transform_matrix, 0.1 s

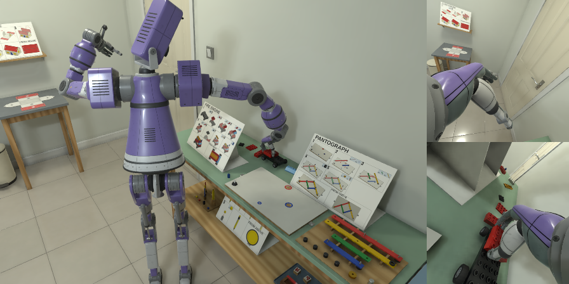R 193 -638 43, 9 -19 -98, 88 47 -1, 58, tips 15 9 124, 24 82 125, 6 82 125, -10 42 56. L 530 227 581, 41 -64 -65, -81 -58 6, 96, tips 15 12 123, 21 -106 124, 4 -106 125, -13 -107 122. Base. Camera -1324 -158 981, 87 -9 -48, -10 -99 -1
right matrix: -0.459 0.883 0.094 0.193 0.862 0.468 -0.192 -0.638 -0.213 -0.007 -0.977 0.043; gripper: 0.058; thumb: 0.015 0.009 0.124; index: 0.024 0.082 0.125; middle: 0.006 0.082 0.125; ring: -0.010 0.042 0.056
left matrix: 0.417 -0.810 0.413 0.530 -0.502 -0.584 -0.638 0.227 0.758 0.059 -0.650 0.581; gripper: 0.096; thumb: 0.015 0.012 0.123; index: 0.021 -0.106 0.124; middle: 0.004 -0.106 0.125; ring: -0.013 -0.107 0.122
base: 0.000 0.000 0.000

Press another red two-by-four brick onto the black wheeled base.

right matrix: -0.459 0.883 0.095 0.193 0.863 0.469 -0.189 -0.638 -0.211 -0.005 -0.977 0.043; gripper: 0.043; thumb: 0.017 0.036 0.120; index: 0.023 0.068 0.123; middle: 0.006 0.068 0.122; ring: -0.010 0.042 0.057
left matrix: 0.417 -0.810 0.413 0.531 -0.503 -0.584 -0.638 0.226 0.757 0.058 -0.650 0.581
